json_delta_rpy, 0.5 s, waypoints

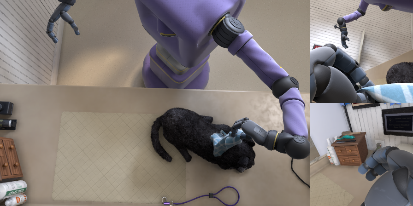R 569 -151 330, 29 73 -62, 93 -37 0, 70, tips 17 -3 105, 26 83 106, 7 83 106. L 369 544 319, 51 -28 -81, 8 96 -28, 0, tips 17 -24 105, 26 -35 104, 7 -35 104. Camera 640 425 1199, -15 -17 -97, -73 68 0

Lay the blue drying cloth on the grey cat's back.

{"right": {"position": {"x": -0.1, "y": -0.1, "z": 0.1}, "thumb": {"thumb_x": 0.1, "thumb_y": -0.4, "thumb_z": 0.0}, "index": {"index_x": 0.0, "index_y": 0.4, "index_z": 0.0}, "middle": {"middle_x": 0.0, "middle_y": -0.7, "middle_z": 0.0}}, "left": {"position": {"x": 24.8, "y": -43.8, "z": -41.9}, "rotation": {"roll": 2.4, "pitch": 2.1, "yaw": -4.8}, "thumb": {"thumb_x": 3.9, "thumb_y": -32.5, "thumb_z": -15.2}, "index": {"index_x": 0.0, "index_y": 15.5, "index_z": -12.2}, "middle": {"middle_x": 0.0, "middle_y": 6.9, "middle_z": -4.6}}}
